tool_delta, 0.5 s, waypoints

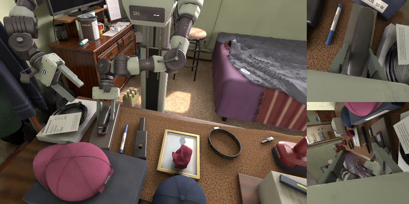R -262 353 485, 76 55 -36, -56 82 8, 78. L -192 529 533, 0 78 -63, -100 0 0, 48. Camera 580, 2 62 78, 100 -4 0

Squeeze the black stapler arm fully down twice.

R500500500 L522499472500500500522
